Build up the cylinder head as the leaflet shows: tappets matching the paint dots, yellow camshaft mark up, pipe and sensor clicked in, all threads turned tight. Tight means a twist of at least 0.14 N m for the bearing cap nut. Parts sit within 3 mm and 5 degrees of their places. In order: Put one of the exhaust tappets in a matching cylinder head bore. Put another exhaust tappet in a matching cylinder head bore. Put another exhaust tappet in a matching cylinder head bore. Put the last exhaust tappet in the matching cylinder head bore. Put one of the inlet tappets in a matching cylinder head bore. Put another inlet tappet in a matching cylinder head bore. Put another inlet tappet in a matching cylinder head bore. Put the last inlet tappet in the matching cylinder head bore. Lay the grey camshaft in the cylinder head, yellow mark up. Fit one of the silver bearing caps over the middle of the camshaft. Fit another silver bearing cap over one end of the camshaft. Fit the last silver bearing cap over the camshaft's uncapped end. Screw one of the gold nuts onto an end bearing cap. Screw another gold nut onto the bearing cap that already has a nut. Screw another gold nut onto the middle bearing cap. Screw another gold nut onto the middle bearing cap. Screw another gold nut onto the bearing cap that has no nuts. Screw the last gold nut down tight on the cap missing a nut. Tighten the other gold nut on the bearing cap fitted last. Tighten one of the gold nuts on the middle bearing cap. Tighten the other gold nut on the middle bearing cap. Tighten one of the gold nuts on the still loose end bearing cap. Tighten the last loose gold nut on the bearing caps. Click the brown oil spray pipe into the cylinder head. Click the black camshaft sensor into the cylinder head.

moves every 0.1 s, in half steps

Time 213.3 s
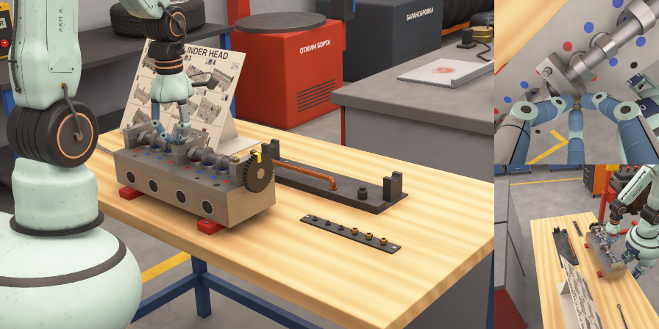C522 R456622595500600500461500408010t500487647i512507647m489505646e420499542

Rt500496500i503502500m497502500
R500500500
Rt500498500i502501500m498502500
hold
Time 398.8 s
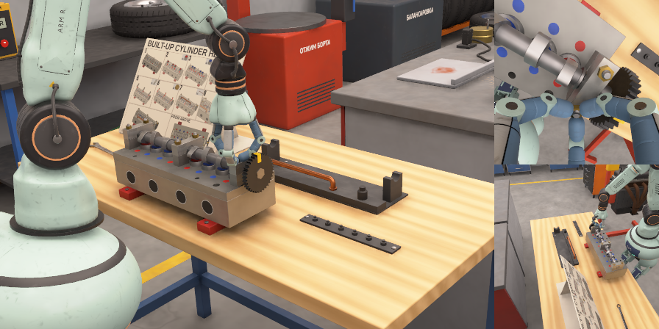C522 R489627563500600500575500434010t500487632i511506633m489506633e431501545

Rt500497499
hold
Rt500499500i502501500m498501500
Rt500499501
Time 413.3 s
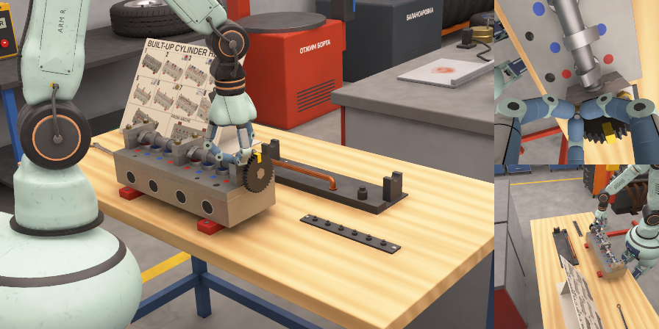C522 R489627563500600500599500489007t500489632i510507632m489505632e431501545

R500500500500554500500
R499500498500556500500
R499500498500556500500
R499500498500546500500
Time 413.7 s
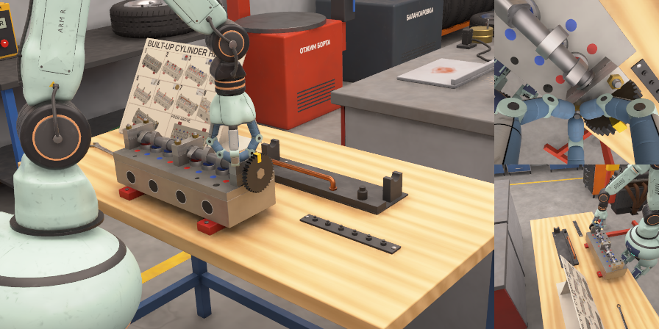C522 R489627563500600500587500450007t500489632i510507632m489505632e431501545

R499500498500532500500
R499500498500518500500
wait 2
Rt500516486i478485477m523488477
Rt500506496i491494494m509495494
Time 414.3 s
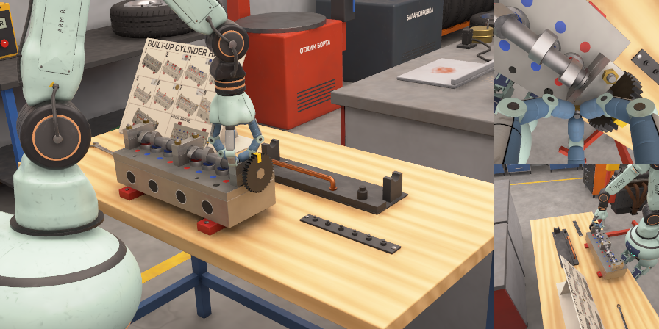C522 R489627563500600500581500441007t500489632i510507632m489505632e431501545

Rt500499500i501500500m499500500
Rt500497500i503502500m497502500
Rt500495500i504503500m495503500
Rt500493500i505503500m495504500
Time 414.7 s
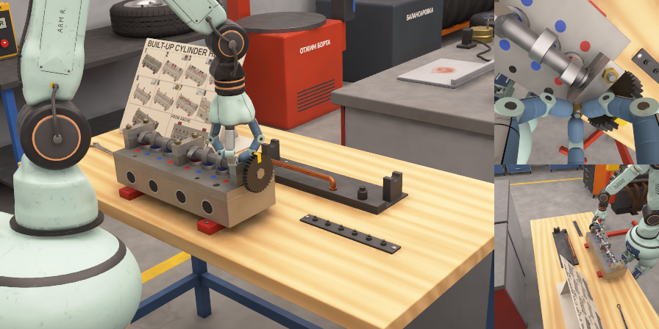C522 R489627563500600500580500441014t500486632i513508632m487507632e431501545

Rt500495500i504502500
Rt500498500i502500500m499501500
R501498502
R500484500
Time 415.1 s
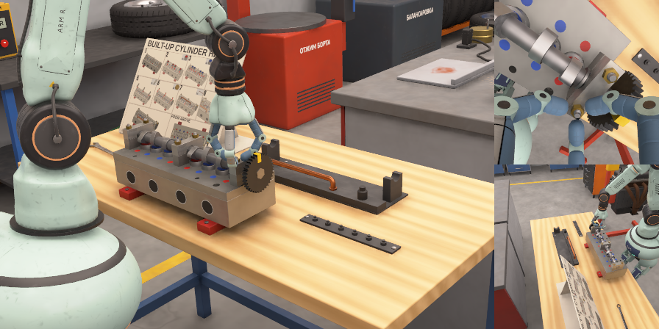C522 R489626563500600500580500441021t500481632i516509632m484509632e431501545

R500466500
R500452500
R500446500
R500452500
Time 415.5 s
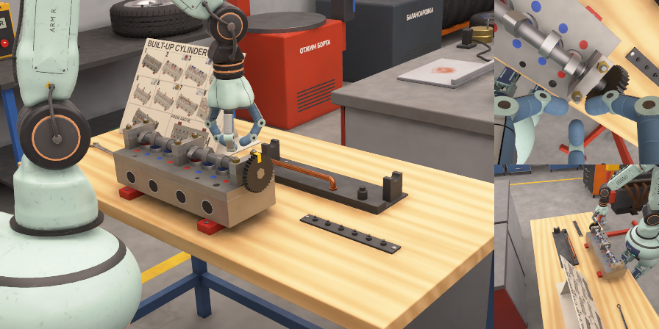C522 R489617563500600500580500441021t500481632i516509632m484509632e424499542

R500464500
R500482500
R500494500
hold
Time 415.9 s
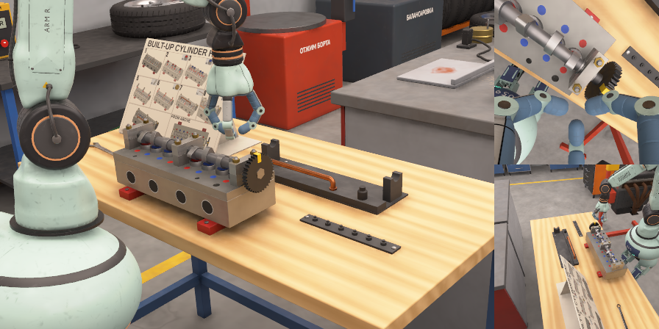C522 R489612563500600500580500441021t500481632i516509632m484509632e421499541

hold
Rt500500501m500501501
Rt500493506i506504506m493504506
Rt500474514i523513515m477514515
Rt500456515i539523515m461523515
Rt500452508i545526507m455526507
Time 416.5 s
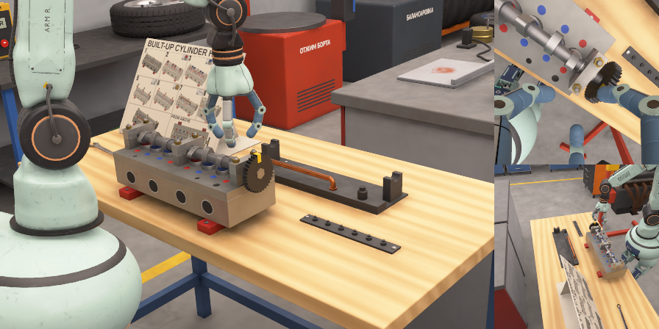C522 R489612563500600500580500441072t500455647i538522647m462522648e421499541

Rt500463500i533519499m467519499
Rt500480497
hold
hold
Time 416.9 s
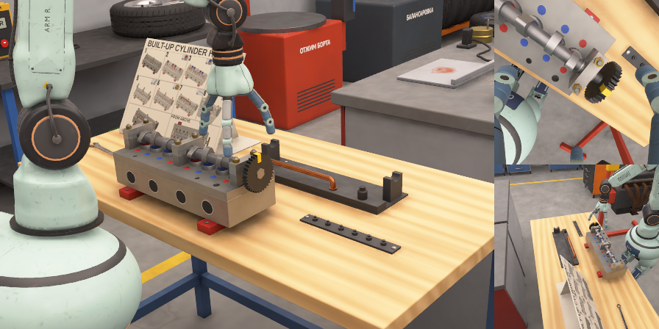C522 R489612563500600500580500441142t500419647i570540647m430541647e421499541

hold
R500476500t500506500i495497500m505497500
R504458505500496500500t500513500i489494500m510494500
R521480529499474498500t500512500i490494500m510494500
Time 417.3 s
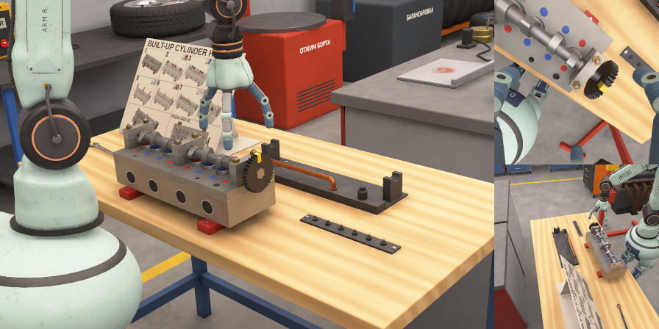C522 R489607563500600500581500442134t500425647i565537647m435538647e419499540

R544516556499448498500t500509500i490494500m509495500
R560544576499434496500t500506500i490494500m509495500
R561560580498428494500t500505500i490494500m509494500
R562566582500426494500t500505500i490494500m509494500
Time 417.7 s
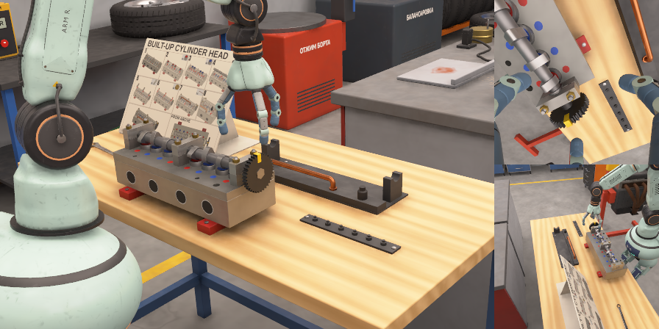C522 R501615578502600499599497485107t500436647i552530647m447531647e434503548

R561564580502426495500t500507500i490494500m509495500
R563566579502426495500t500508500i490494500m510495500
R563566579504428494500t500508500i490494500m510495500
R558564577504430494500t500508500i490494500m510494500
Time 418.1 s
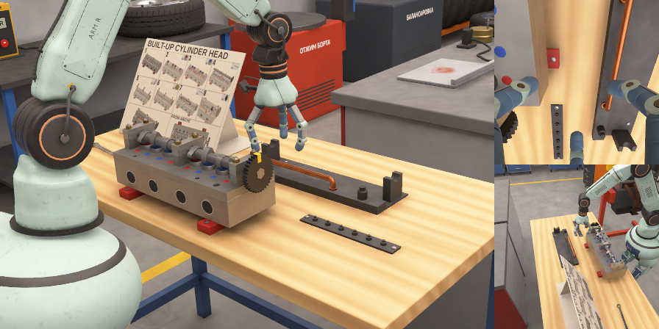C522 R514630596505600502592495539084t500445647i540523647m458524647e451513560

R553556570504436494500t500508500i495498500m510494500
R543544554505450496500t500508500i495498500m504497500
R528530537503466497500t500511500m504498500
R515514518503482497500t500504499i494497498m506497498
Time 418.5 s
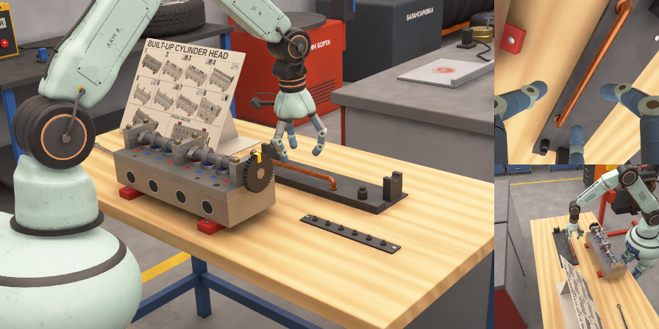C522 R523640608505600506570492571065t500456647i533520647m466520647e461523568

Rt500517496i478487492m523487492
Rt500505499i495497499m505497499
Rt500517496i485491494m515491494
R500504500t500496502i512507504m488507504
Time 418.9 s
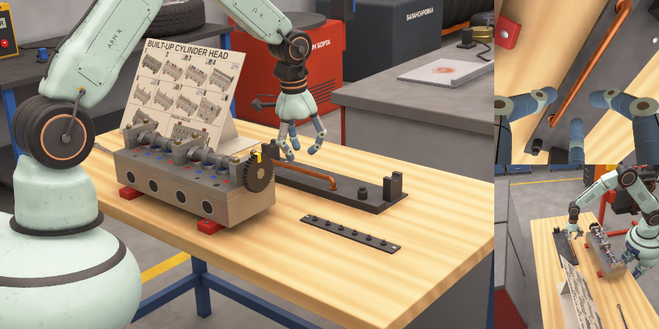C522 R524640609506600507569491572036t500468645i520512643m480512643e462524568

R500516500498500501500t500495502
R500530500i513507504
R500538500499500503500
R500540500499500503500m498501500
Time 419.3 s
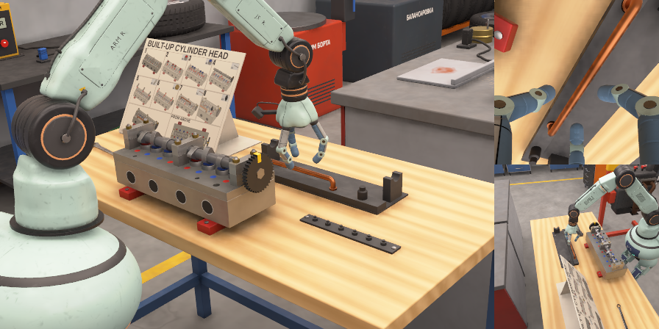C522 R524646609505600506569492572056t500464647i531518647m469518647e464527570

R500534500
R500524500
R500512500
R500504500
